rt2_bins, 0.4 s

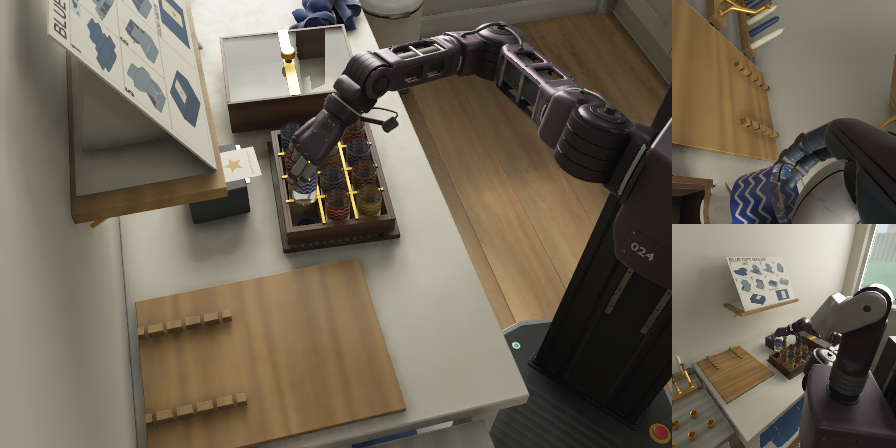R 265 -560 156, 24 -34 -91, 97 14 20, 38, tips 12 12 105, 20 63 105, 5 62 105, -9 36 47, -18 35 43. Base. Camera 900 -5 1102, -49 -37 -79, -61 79 0

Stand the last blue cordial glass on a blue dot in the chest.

0 128 128 120 130 131 128 182 128 128 128 128 128 128 128 128 128 128 128 128 128 128 128 128 128 128
